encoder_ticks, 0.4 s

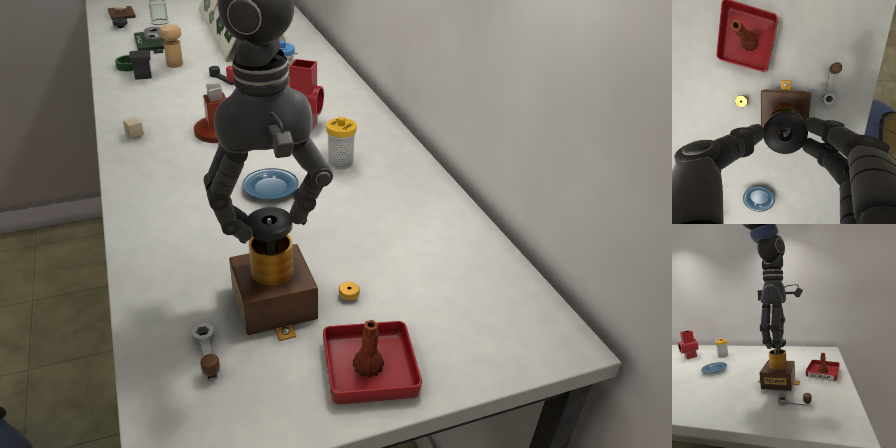R joints -27 133 26 108 -68 32 -32, 682 -483 154, 1 0 -100, -97 24 -1, 51, tips 0 -37 176, 15 37 178, -15 36 178. Torso joints 494. Base. Camera 408 -1071 618, 43 68 -59, 85 -53 2
1741,3558,2341,3282,1270,2407,1688,51,0,-37,176,15,37,178,-15,36,178,494,0,0,2048

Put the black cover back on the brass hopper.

1735,3555,2339,3286,1277,2399,1693,35,0,-24,173,15,26,176,-15,25,176,494,0,0,2048
